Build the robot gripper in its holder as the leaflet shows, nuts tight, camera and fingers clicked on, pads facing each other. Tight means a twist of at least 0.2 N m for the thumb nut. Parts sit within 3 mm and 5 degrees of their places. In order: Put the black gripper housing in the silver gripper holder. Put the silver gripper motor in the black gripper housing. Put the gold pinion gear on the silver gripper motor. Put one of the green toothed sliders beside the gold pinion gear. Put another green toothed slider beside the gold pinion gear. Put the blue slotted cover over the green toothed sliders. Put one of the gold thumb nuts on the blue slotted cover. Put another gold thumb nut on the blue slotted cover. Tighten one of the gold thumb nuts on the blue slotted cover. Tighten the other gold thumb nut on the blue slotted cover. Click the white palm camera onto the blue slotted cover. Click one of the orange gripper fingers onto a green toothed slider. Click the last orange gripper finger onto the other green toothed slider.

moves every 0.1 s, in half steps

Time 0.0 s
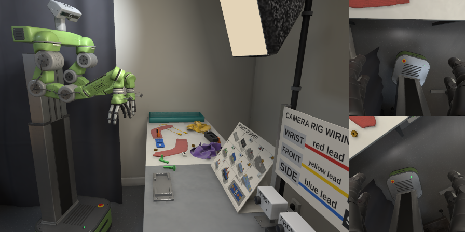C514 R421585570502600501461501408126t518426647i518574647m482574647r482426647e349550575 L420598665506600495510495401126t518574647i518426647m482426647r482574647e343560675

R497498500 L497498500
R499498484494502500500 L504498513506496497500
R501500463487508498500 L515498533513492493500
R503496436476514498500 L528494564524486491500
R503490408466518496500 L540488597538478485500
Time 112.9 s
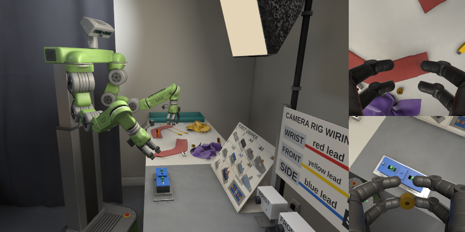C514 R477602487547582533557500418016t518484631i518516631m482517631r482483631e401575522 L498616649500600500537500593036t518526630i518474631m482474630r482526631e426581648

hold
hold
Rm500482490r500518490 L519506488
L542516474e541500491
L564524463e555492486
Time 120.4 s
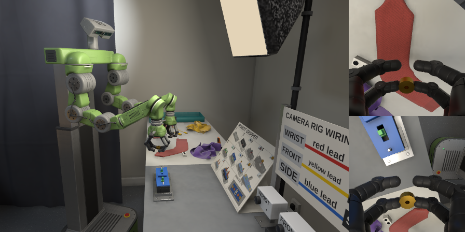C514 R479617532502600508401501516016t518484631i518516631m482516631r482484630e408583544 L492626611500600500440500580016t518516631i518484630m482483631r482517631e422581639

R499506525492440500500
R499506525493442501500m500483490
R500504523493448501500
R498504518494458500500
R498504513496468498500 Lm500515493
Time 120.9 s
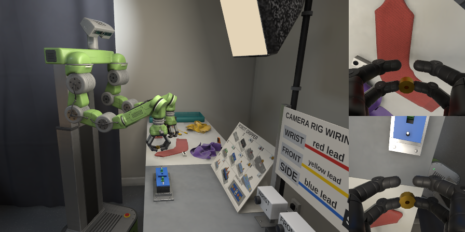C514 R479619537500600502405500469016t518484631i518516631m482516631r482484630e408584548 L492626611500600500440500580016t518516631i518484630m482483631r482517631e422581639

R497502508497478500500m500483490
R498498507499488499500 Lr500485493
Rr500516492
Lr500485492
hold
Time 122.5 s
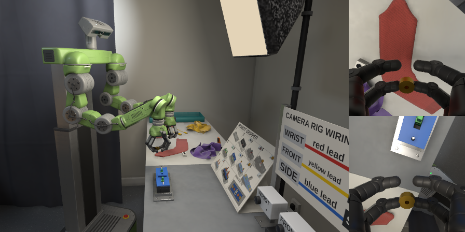C514 R479620536500600500411500455016t518484631i518516631m482516630r482484630e407585544 L491626608500600500439500579016t518516631i518484630m482483631r482517631e421581635

Rr500516492 B501490505
Lr500483491 B501490505
Rm500484492 B500490504
Lm500517491 B500490504
Rm500485492 B501491504
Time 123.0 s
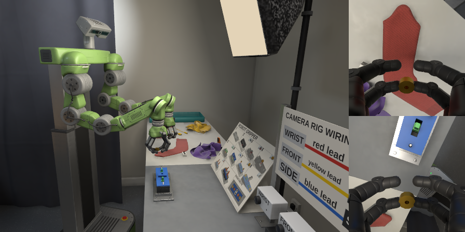C514 R479620532500600500412500453016t518484631i518516631m482516630r482484631e407585539 L490626604500600500437500578016t518516631i518484630m482483631r482517630e419581631

B501492504
R499498501 B500493504
B500494503
B500495502
Rm500485492 B500496501
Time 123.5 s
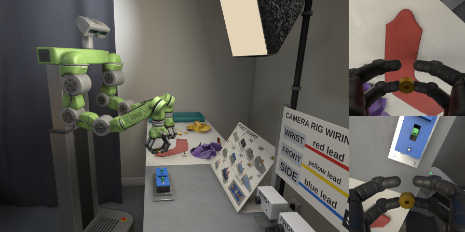C514 R479620530500600500412500452016t518484631i518516631m482516630r482484631e407585536 L489626602500600500436500577016t518516631i518484630m482483631r482517630e418581628

hold
hold
B500499501
Rm500485493 Lm500518491r500482491 B500497502
Rr500515491 B501495502
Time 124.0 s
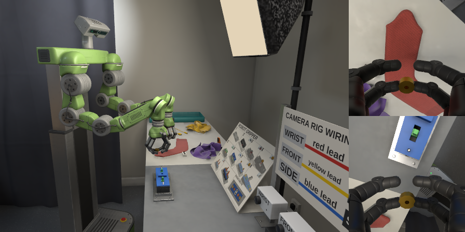C514 R479620530500600500412500452016t518484631i518516631m482516630r482484631e407585535 L489626602500600500436500577016t518516631i518484630m482483631r482517630e418581627

B501494503
Lm500518490 B500493503
B500492504
B501491504
Rr500515492 B501490504
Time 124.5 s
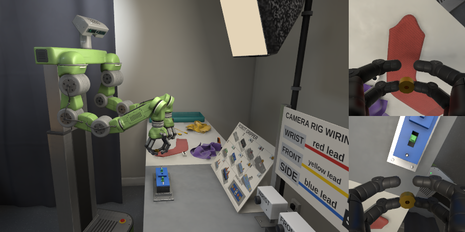C514 R479620527500600500413500451016t518484631i518516631m482516631r482484630e408585532 L488626599500600500435500576016t518516631i518484630m482483631r482517631e417581624

Rm500485492 B500490504
B500490505
B501490505
B501490505
B500491504
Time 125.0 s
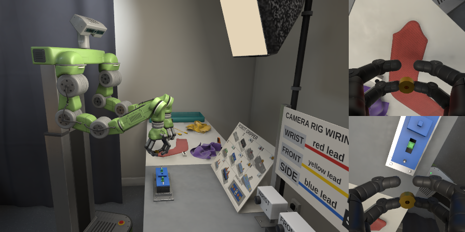C514 R480620523500600500414500449016t518484631i518516631m482516631r482484630e408585527 L487626596500600500434500575016t518516631i518484630m482483631r482517631e416581619

Rr500514492 B500492504
B500492503
Lm500519490 B500493503
Rr500514493 B500495502
B501497502
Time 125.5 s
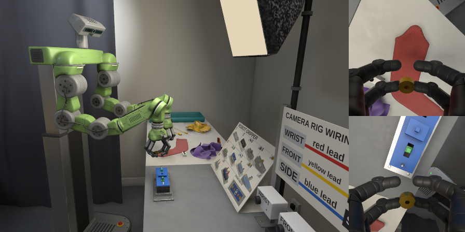C514 R480620521500600500414500448016t518484631i518516631m482516631r482484630e408585524 L486626593500600500433500574016t518516631i518484630m482483631r482517631e414581616

Lr500481490
hold
B500499500
Lm500519489 B500497501
B500495502
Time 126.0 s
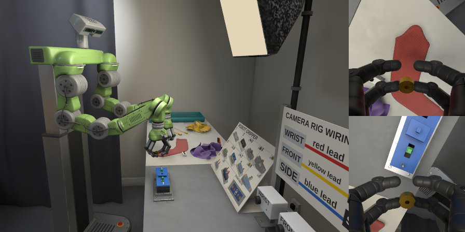C514 R480620521500600500414500448016t518484631i518516631m482516631r482484630e408585523 L487626593500600500433500574016t518516631i518484630m482483631r482517631e414581615

B500494503
B500493503
Rm500485491 B500493503
B501492504
B501491504
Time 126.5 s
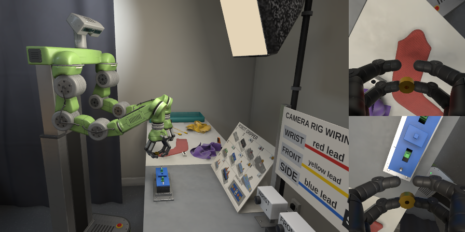C514 R480620518500600500415500447016t518484631i518516631m482516630r482484630e408585520 L486626591500600500432500573016t518516631i518484630m482483630r482517631e413581612

Rr500514493 B500490504
B500490505
B501489505
Rm500486492 B501489505
Lr500480489 B500490504
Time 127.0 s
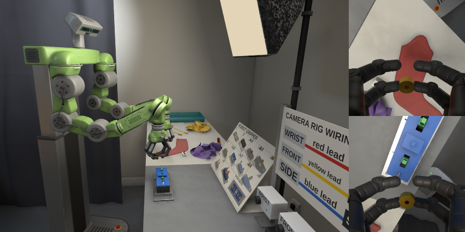C514 R481620514500600500416500446016t518484631i518516631m482516630r482484631e409585515 L485626587500600500430500572016t518516631i518484630m482483630r482517631e412581607

B500491504
B501491504
Rm500486493 B501492504
B500493503
B500494503
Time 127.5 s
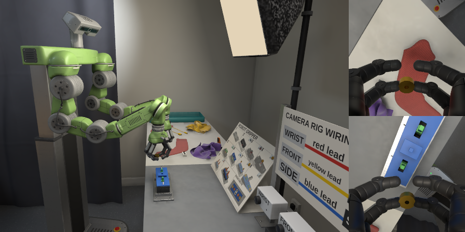C514 R481620511500600500417500444016t518484631i518516631m482516630r482484631e409585511 L484626584500600500430500571016t518516631i518484630m482483630r482517631e411581603

B500496502
B500497501
hold
hold
B500499501
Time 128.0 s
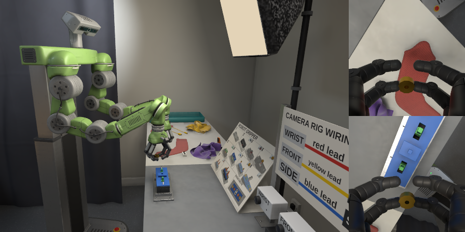C514 R481620511500600500417500444016t518484631i518516631m482516630r482484631e409585510 L484626584500600500429500571016t518516631i518484630m482483630r482516631e411581602

B500497502
B500495502
Lr500481489 B501494502
B501493503
B500492504
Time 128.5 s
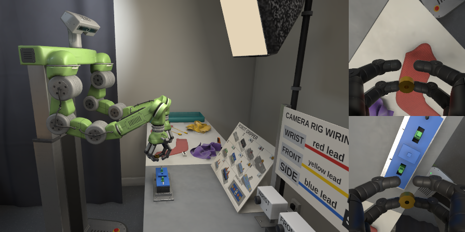C514 R481620509500600500418500443016t518484631i518516631m482516630r482484631e409585508 L484626582500600500429500570016t518516631i518484630m482483630r482516630e410581600

Rm500486494 B500491504
B501490505
B501490505
Rm500486493 B500490505
B500490504
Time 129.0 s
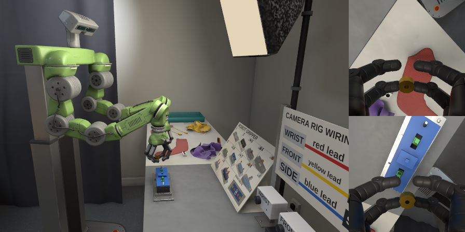C514 R482620506500600500419500442016t518484631i518516631m482517631r482484630e410585503 L483626579500600500427500569016t518516631i518484630m482483630r482516630e409581596

Rr500513493 B501490504
B501490504
B500491504
B500492504
B500494503
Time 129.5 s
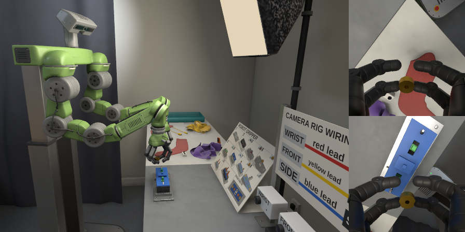C514 R482620502500600500420500441016t518484631i518516631m482517631r482484630e410585499 L482626575500600500426500568016t518516631i518484630m482483630r482516630e408581591

B500495502
Rm500486492 B500496502
hold
hold
B500499500
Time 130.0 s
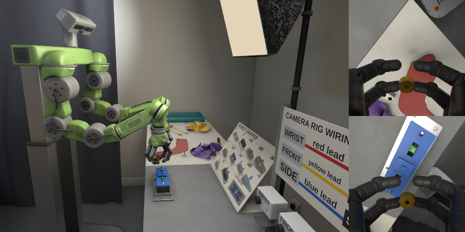C514 R482620502500600500420500440016t518484631i518516631m482516630r482484630e410585498 L482626575500600500426500567016t518516631i518484630m482483630r482516630e408581590

Lr500482489 B501498501
B501496502
B500495502
B500493503
Lm500519488 B500492504
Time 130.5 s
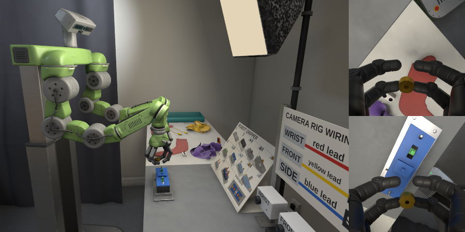C514 R483620500500600500420500440016t518484631i518516631m482516630r482484630e411585496 L482626573500600500425500567016t518516631i518484630m482483630r482516630e408581588

B500491504
B501491504
Lm500519489 B501491504
B501490505
B500489505
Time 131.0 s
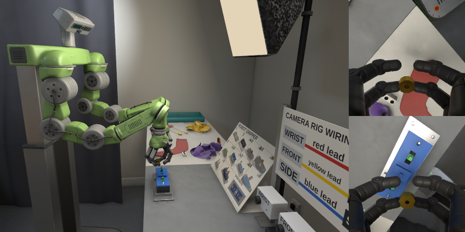C514 R484620497500600500421500438016t518484631i518516631m482516630r482484630e412585492 L482626570500600500424500565016t518516631i518484630m482484630r482516630e407581583

Lm500518490 B500490505
B500490504
B501490504
Lr500483490 B501491504
B500493504
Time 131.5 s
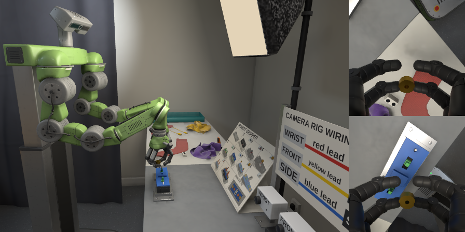C514 R484620494500600500422500437016t518484631i518516631m482516630r482484630e412585487 L481626567500600500423500564016t518516631i518484630m482484630r482516630e406581579

Lm500518491 B500494503
B500495502
Rm500487493 Lr500483491 B501496502
Lm500518491 B500497501
Rr500513492
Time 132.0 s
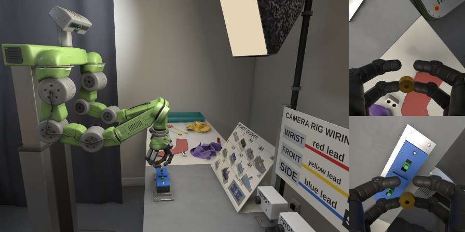C514 R484620492500600500423500437016t518484631i518516631m482516630r482484630e413585485 L481626565500600500423500564016t518516631i518484630m482484630r482516630e406581577

hold
Lm500518491 B500498501
Rr500513493 B501496502
B501495503
B500494503
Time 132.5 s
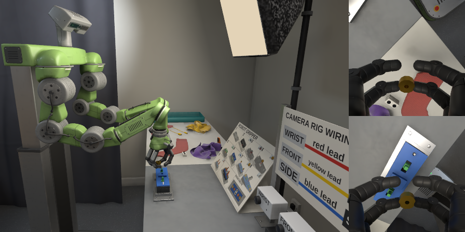C514 R485620492500600500423500436016t518484631i518516631m482516630r482484630e413585484 L481626565500600500423500563016t518516631i518484630m482484630r482516630e406581575

B500492503
Lr500483492 B501491504
Rr500513494 B501491504
B500490505
Lm500517491r500483491 B500490505
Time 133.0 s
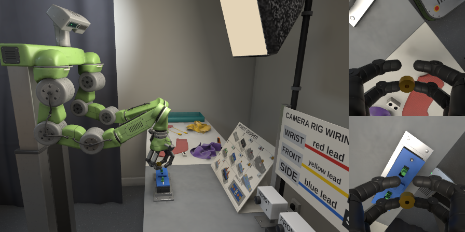C514 R486620488500600500424500435016t518484631i518516631m482516630r482483630e414585480 L480626561500600500421500562016t518516631i518484630m482484630r482517631e405581571

B501490505
B501490504
B500490504
Lm500516492 B500491504
B500492504
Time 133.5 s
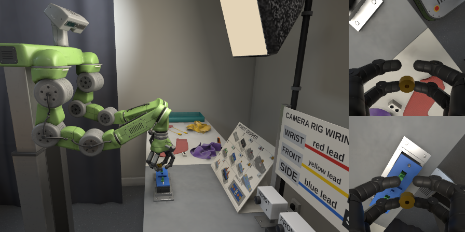C514 R486620485500600500425500434016t518484631i518516631m482516630r482483630e415585475 L480626558500600500420500561016t518516631i518484630m482484630r482517631e405581567

Rr500514494 B500493503
B501494502
B501496502
Lr500483490
B500499501
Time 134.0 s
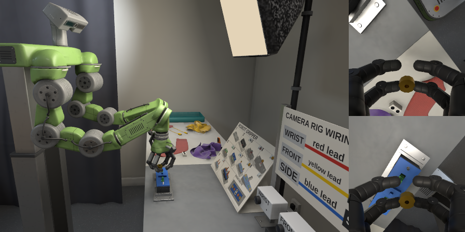C514 R487620484500600500426500433016t518484631i518516631m482516630r482483631e416585473 L480626556500600500420500560016t518516631i518484630m482484630r482516631e405581564

hold
B500498501
Lm500516492 B500496501
B500494502
Rm500487494r500514493 B500493503
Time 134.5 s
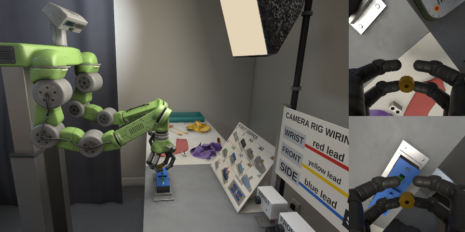C514 R487620483500600500426500433016t518484631i518516631m482516630r482483631e416585472 L480626555500600500420500560016t518516631i518484630m482484631r482516630e404581563

Lm500515491 B500492504
Lr500484491 B501492504
B501491504
B500490504
B500490505
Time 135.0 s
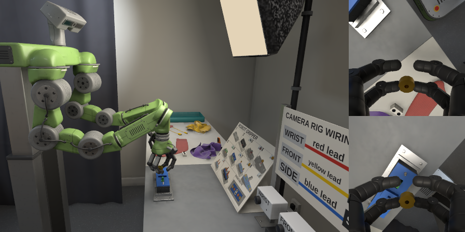C514 R488620480500600500427500432016t518484631i518516631m482516631r482483631e417585468 L479626552500600500419500558016t518516631i518484630m482484630r482516630e404581559

B501490505
B501490505
B500490504
Lm500515492 B500491504
B501492504
